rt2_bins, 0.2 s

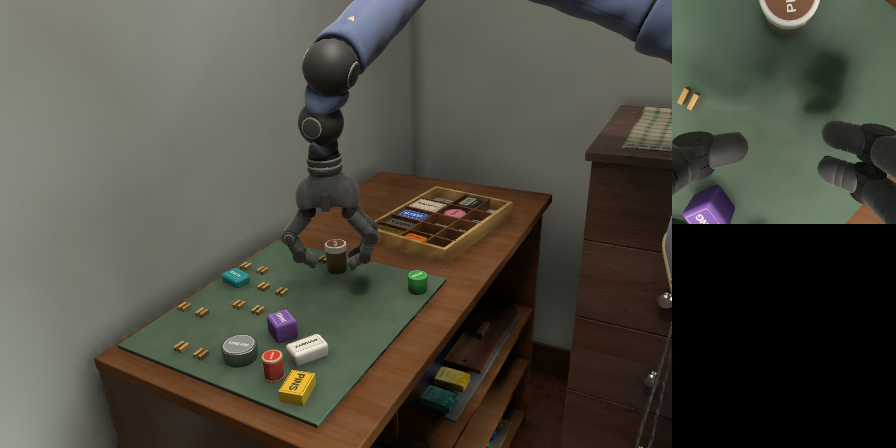R 720 -9 83, -1 0 -100, -95 -31 1, 54, tips 0 -39 163, 15 37 164, -15 38 164. Camera 322 902 597, 36 -84 -40, -93 -36 -7

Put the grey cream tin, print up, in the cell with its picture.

0 139 158 128 127 128 197 165 128 128 128 128 128 128 128 128 128
